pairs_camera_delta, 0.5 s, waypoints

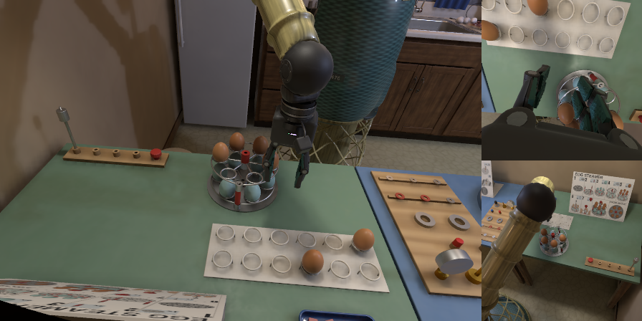R 96 25 607, -6 78 63, -97 -20 15, 53. Base. Camera 541, 6 -78 -62

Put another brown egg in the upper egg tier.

position x=+56 y=+140 z=-73 rotation rx=-0.4 ry=-0.1 rz=+0.0 | base forward=+0 left=+0 turn_left=+0.0
